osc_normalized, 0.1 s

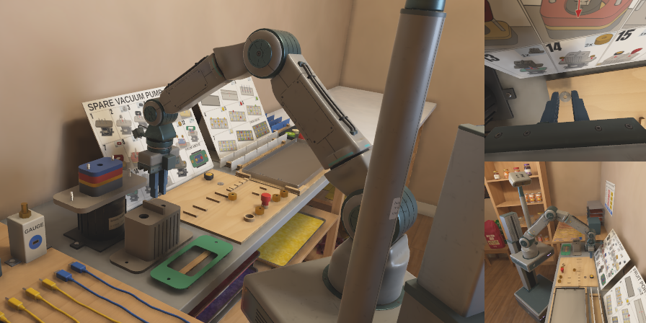R 576 276 43, 0 1 -100, 50 -86 -1, 20. Base. Camera -482 594 563, 82 -44 -35, -44 -89 9

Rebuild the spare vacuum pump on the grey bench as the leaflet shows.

[-0.022, 0.027, 0.125, 0.000, 0.000, 0.000, 1.00, 0.000, 0.000, 0.000]
